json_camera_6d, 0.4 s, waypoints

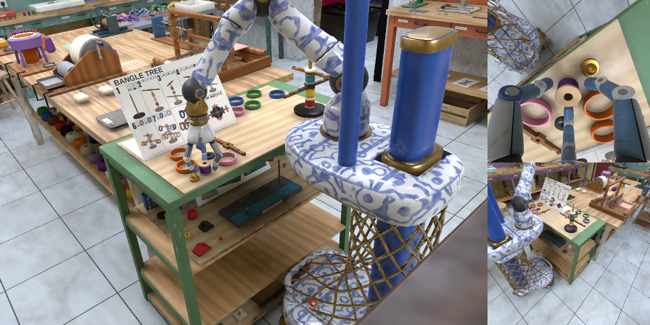R -127 7 1313, 7 86 50, -90 -16 40, 56, tips 0 -36 146, 31 18 146, -31 18 146. Base. Camera 1560, -7 -86 -51
{"arm": {"position": [-0.127, 0.007, 1.313], "rotation": [-0.426, 0.478, -0.768, -0.902, -0.159, 0.401], "gripper": 0.056, "thumb": [0.000, -0.036, 0.146], "index": [0.031, 0.018, 0.146], "middle": [-0.031, 0.018, 0.146]}, "base": [0.000, 0.000, 0.000]}

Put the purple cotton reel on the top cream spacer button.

{"arm": {"position": [-0.126, 0.008, 1.313], "rotation": [-0.426, 0.478, -0.768, -0.902, -0.161, 0.400], "gripper": 0.049, "thumb": [0.000, -0.031, 0.146], "index": [0.027, 0.016, 0.146], "middle": [-0.027, 0.016, 0.146]}, "base": [0.000, 0.000, 0.000]}
